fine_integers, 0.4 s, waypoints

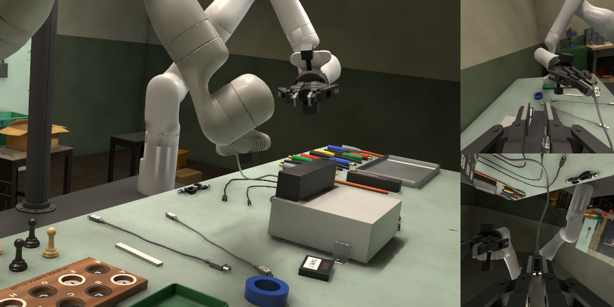R 418 37 228, -40 91 -10, -87 -41 -26, 10. L 505 149 254, 21 -96 -16, -97 -18 -18, 21. Camera 853 -903 340, -42 89 -19, 89 44 11
41790,3706,22844,-16599,7982,12702,1018,50508,14916,25433,14131,-13720,13960,2139

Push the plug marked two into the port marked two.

50634,2625,22843,-12837,7794,13535,15,50508,14927,25435,14111,-13750,13951,2140
